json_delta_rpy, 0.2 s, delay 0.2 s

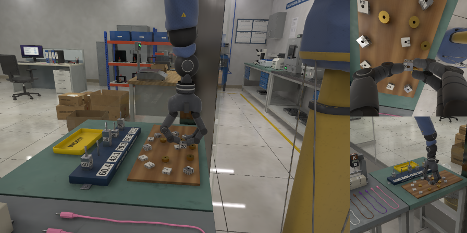R -47 -719 58, 0 0 -100, 4 100 0, 17, tips 0 -21 159, 15 18 160, -15 18 160. Base. Camera 629 -837 373, -94 12 -31, 12 99 3

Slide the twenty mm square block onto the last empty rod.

{"arm": {"position": {"x": 2.9, "y": -56.0, "z": 12.7}, "rotation": {"roll": -0.4, "pitch": 0.1, "yaw": -0.8}, "grip": 0.01, "thumb": {"thumb_x": 0.0, "thumb_y": 1.0, "thumb_z": -1.0}, "index": {"index_x": 0.0, "index_y": -1.0, "index_z": -1.0}, "middle": {"middle_x": 0.0, "middle_y": -1.0, "middle_z": -1.0}}}
